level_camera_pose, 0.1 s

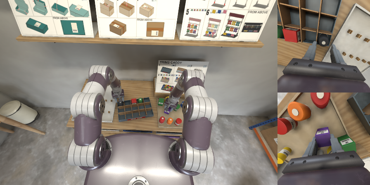R 258 859 419, 0 100 0, -89 0 45, 43. L -167 820 482, -1 100 -1, -98 -1 -17, 47. Base. Camera 1755, 0 82 57, 100 0 0
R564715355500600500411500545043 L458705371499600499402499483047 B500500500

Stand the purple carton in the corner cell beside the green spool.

R564707355500600500411500545032
